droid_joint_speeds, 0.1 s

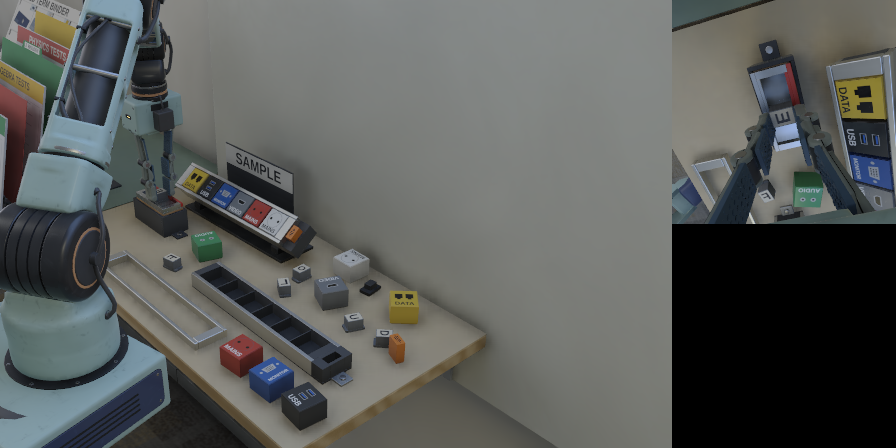R joints -21 41 22 84 -17 59 -30, 486 329 83, -1 -1 -100, 98 -20 0, 25. Torso joints 295. Base. Camera -423 -736 744, 72 51 -48, 59 -81 2

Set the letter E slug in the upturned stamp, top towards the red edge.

[-0.12, 0.16, 0.00, -0.33, 0.02, 0.16, 0.07, 1.00, 0.001, 0.000, 0.000, 0.00]
